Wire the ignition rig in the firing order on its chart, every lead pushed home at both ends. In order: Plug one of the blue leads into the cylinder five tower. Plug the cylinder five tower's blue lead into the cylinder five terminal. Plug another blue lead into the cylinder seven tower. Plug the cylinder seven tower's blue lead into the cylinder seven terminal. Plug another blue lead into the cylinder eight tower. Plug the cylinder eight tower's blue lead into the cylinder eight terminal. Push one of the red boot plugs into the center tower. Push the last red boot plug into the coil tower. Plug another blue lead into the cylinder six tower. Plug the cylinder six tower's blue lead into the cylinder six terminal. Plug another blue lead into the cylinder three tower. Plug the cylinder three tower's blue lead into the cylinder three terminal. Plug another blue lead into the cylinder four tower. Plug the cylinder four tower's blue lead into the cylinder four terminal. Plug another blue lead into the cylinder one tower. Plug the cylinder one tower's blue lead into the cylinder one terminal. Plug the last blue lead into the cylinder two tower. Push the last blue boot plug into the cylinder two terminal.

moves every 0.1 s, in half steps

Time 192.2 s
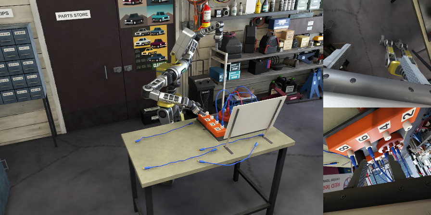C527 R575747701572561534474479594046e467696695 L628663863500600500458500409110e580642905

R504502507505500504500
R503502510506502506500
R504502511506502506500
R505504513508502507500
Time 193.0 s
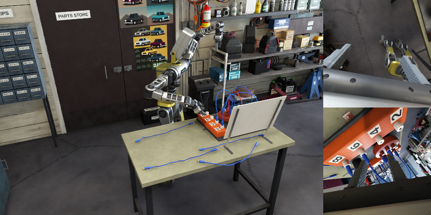C527 R578748708566564540481463591046e472694693 L628663863500600500458500409110e580641905

R509506529517506514500
R508510532519506514500
R509510536519506514500
R509510538522508515500
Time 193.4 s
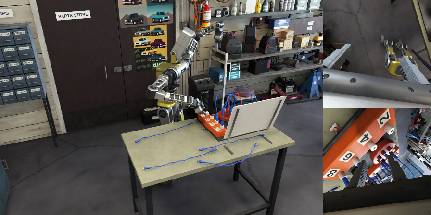C527 R580750715561565546490449585046e476695691 L628663863500600500458500409110e580641905

R510510543525508516500e525514491
R509510545526510518500e526514493
R507510546527510520500e524510494
R505508547528510519500e517530498 Le501500502
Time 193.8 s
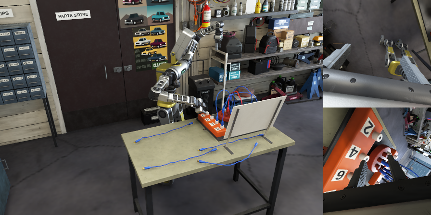C527 R582753725556563554503433574046e482697689 L628663863500600500458500409110e580642904

R505510547529512520500e513540499
R503512555537518525500e508552502
R503514560544522531500e509560504
R501514561550526532500e504560507
